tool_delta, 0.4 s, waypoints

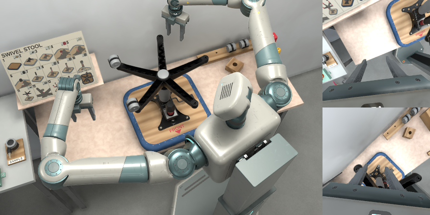R 18 1381 1206, -1 100 1, 85 1 -52, 64. L -399 1377 736, 0 100 0, 100 0 7, 74. Base. Camera 1784, -3 87 49, 100 4 0

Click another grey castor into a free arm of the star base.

R621570591499502464500 L500500500500500500500 B500500500
